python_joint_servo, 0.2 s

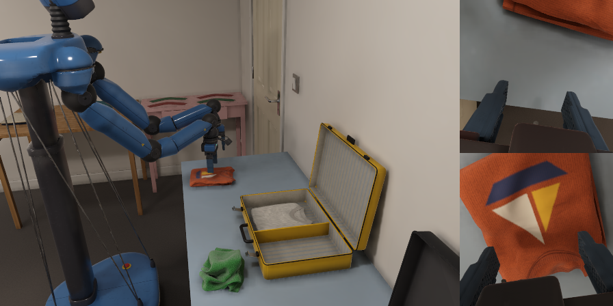R joints -27 35 71 0 -105 -132, 572 36 76, 0 0 -100, 36 93 0, 94. L joints 1 34 73 4 -108 -97, 628 209 91, 0 -7 -100, -99 12 0, 65. Torso joints 646. Base. Camera 298 -1536 831, 21 89 -40, 97 -24 -4
right.servo_j([-0.473, 0.603, 1.231, 0.000, -1.834, -2.298])
right.gripper.move(0.094)
left.servo_j([0.015, 0.600, 1.283, 0.072, -1.887, -1.686])
left.gripper.move(0.065)
torso.move(0.646)
base.move(0.000, 0.000, 0.000)

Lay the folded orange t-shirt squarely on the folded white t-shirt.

right.servo_j([-0.452, 0.608, 1.240, 0.000, -1.847, -2.171])
right.gripper.move(0.089)
left.servo_j([-0.001, 0.597, 1.287, 0.071, -1.887, -1.662])
